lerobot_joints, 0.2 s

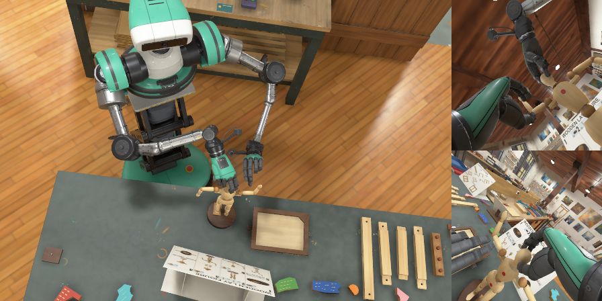R joints 73 11 -63 93 18 -90 63, 573 52 1231, 35 2 -94, 94 -1 35, 29, tips 16 23 124, 24 67 125, 7 67 125, -10 42 56, -22 41 51. L joints 56 55 -87 93 -106 -59 156, 570 146 1181, 90 -43 0, 11 23 -97, 33, tips 15 -23 124, 24 -71 126, 7 -71 126, -10 -40 66, -21 -39 59. Torso joints 405. Base. Camera 1106 -412 2926, -35 27 -90, 42 90 11
{"right_j1.pos": 72.7, "right_j2.pos": 10.7, "right_j3.pos": -62.5, "right_j4.pos": 92.6, "right_j5.pos": 18.0, "right_j6.pos": -89.6, "right_j7.pos": 62.6, "right_grip.pos": 30, "right_thumb_x.pos": 16.1, "right_thumb_y.pos": 23.1, "right_thumb_z.pos": 124.3, "right_index_x.pos": 24.2, "right_index_y.pos": 66.9, "right_index_z.pos": 125.3, "right_middle_x.pos": 6.8, "right_middle_y.pos": 66.8, "right_middle_z.pos": 125.2, "right_ring_x.pos": -10.0, "right_ring_y.pos": 42.4, "right_ring_z.pos": 56.1, "right_little_x.pos": -21.8, "right_little_y.pos": 41.4, "right_little_z.pos": 51.0, "left_j1.pos": 56.4, "left_j2.pos": 55.2, "left_j3.pos": -86.7, "left_j4.pos": 93.1, "left_j5.pos": -106.4, "left_j6.pos": -59.1, "left_j7.pos": 155.6, "left_grip.pos": 34, "left_thumb_x.pos": 14.8, "left_thumb_y.pos": -22.8, "left_thumb_z.pos": 124.5, "left_index_x.pos": 24.1, "left_index_y.pos": -70.7, "left_index_z.pos": 126.0, "left_middle_x.pos": 6.5, "left_middle_y.pos": -70.7, "left_middle_z.pos": 125.7, "left_ring_x.pos": -9.8, "left_ring_y.pos": -40.1, "left_ring_z.pos": 66.1, "left_little_x.pos": -21.3, "left_little_y.pos": -39.2, "left_little_z.pos": 59.2, "t1.pos": 405.2, "forward.pos": 0.0, "left.pos": 0.0, "turn_left.pos": 0.0}

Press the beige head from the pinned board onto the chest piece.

{"right_j1.pos": 72.2, "right_j2.pos": 11.0, "right_j3.pos": -62.7, "right_j4.pos": 92.8, "right_j5.pos": 17.7, "right_j6.pos": -89.2, "right_j7.pos": 63.0, "right_grip.pos": 15, "right_thumb_x.pos": 18.4, "right_thumb_y.pos": 53.5, "right_thumb_z.pos": 113.6, "right_index_x.pos": 21.8, "right_index_y.pos": 51.3, "right_index_z.pos": 120.4, "right_middle_x.pos": 5.4, "right_middle_y.pos": 52.9, "right_middle_z.pos": 119.3, "right_ring_x.pos": -10.1, "right_ring_y.pos": 42.6, "right_ring_z.pos": 56.0, "right_little_x.pos": -21.1, "right_little_y.pos": 40.6, "right_little_z.pos": 51.8, "left_j1.pos": 56.4, "left_j2.pos": 55.1, "left_j3.pos": -86.7, "left_j4.pos": 93.0, "left_j5.pos": -106.4, "left_j6.pos": -59.1, "left_j7.pos": 155.7, "left_grip.pos": 34, "left_thumb_x.pos": 14.9, "left_thumb_y.pos": -22.6, "left_thumb_z.pos": 124.5, "left_index_x.pos": 24.1, "left_index_y.pos": -70.8, "left_index_z.pos": 126.0, "left_middle_x.pos": 6.5, "left_middle_y.pos": -70.8, "left_middle_z.pos": 125.7, "left_ring_x.pos": -9.8, "left_ring_y.pos": -40.2, "left_ring_z.pos": 65.5, "left_little_x.pos": -21.1, "left_little_y.pos": -39.3, "left_little_z.pos": 59.2, "t1.pos": 405.1, "forward.pos": 0.0, "left.pos": 0.0, "turn_left.pos": 0.0}
